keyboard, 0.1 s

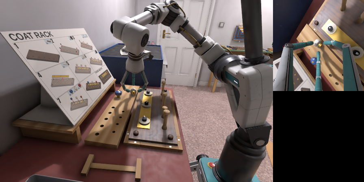R -6 299 675, -3 89 46, 5 46 -89, 44, tips 0 -28 199, 25 14 199, -24 14 200. Base. Camera 362, 1 42 91, 100 -3 0

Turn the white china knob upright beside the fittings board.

> r1 w3 k4
